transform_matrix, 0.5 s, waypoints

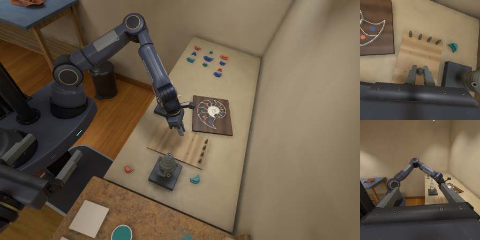R 402 -121 440, -19 98 -7, 98 19 -2, 110. L 586 303 106, 47 -1 -88, 24 -96 14, 18. Base. Camera 712 -205 875, -17 58 -79, 88 45 14
right matrix: 0.003 0.981 -0.193 0.402 0.072 0.192 0.979 -0.121 0.997 -0.017 -0.070 0.440; gripper: 0.110
left matrix: 0.851 0.239 0.467 0.586 0.276 -0.961 -0.011 0.303 0.446 0.138 -0.884 0.106; gripper: 0.018
base: 0.000 0.000 0.000

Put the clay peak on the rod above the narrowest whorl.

right matrix: 0.002 0.981 -0.192 0.402 0.071 0.192 0.979 -0.122 0.997 -0.015 -0.069 0.440
left matrix: 0.850 0.239 0.469 0.624 0.280 -0.960 -0.017 0.188 0.446 0.146 -0.883 0.215; gripper: 0.013
